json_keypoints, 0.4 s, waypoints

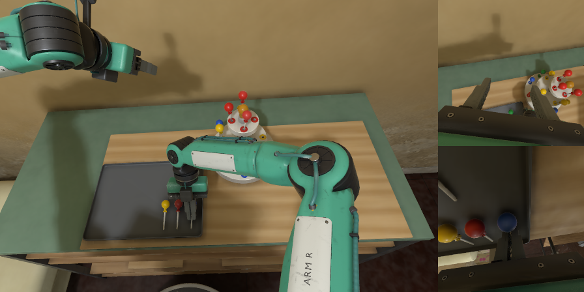R 433 47 29, -53 -18 -83, 32 -95 0, 3. L 617 190 406, 65 -1 -76, -2 -100 0, 70. Base. Camera 246 -153 763, 51 22 -83, 31 -95 -7
{"right": {"points": [496.9, 68.6, 127.7, 429.1, 58.1, 28.5, 436.5, 36.1, 28.5]}, "left": {"points": [538.7, 191.4, 497.1, 616.0, 145.0, 406.1, 617.5, 234.7, 405.9]}, "base": [0.0, 0.0, 0.000]}

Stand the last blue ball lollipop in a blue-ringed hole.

{"right": {"points": [495.9, 68.8, 149.5, 429.6, 56.4, 49.7, 436.1, 37.5, 49.8]}, "left": {"points": [538.6, 190.5, 497.0, 616.0, 144.4, 405.9, 617.5, 234.1, 405.8]}, "base": [-0.2, 0.0, 0.000]}
